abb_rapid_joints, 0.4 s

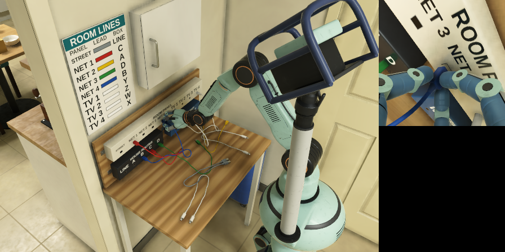R joints -1 29 117 2 -31 60, 636 13 211, 85 1 -53, 26 -87 41, 13, tips 0 -19 146, 5 3 145, -15 9 146. Torso joints 301. Base. Camera -186 913 1200, 46 -61 -64, -80 -60 -1
MoveAbsJ [-1.5,29.2,117.4,1.6,-30.9,60.2], vmax, fine, tool0;
g_MoveTo 12.9;
Set_thumb [0.0,-19.4,146.0];
Set_index [5.3,2.9,144.5];
Set_middle [-15.5,8.9,145.6];
Set_torso [300.9];
Set_base [0.0,0.0,0.0];

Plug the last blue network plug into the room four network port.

MoveAbsJ [-1.5,29.5,119.7,1.4,-35.2,59.6], vmax, fine, tool0;
g_MoveTo 19.2;
Set_thumb [0.0,-19.4,145.0];
Set_index [16.2,9.1,145.7];
Set_middle [-16.5,8.9,145.6];
Set_base [-0.2,0.0,0.0];
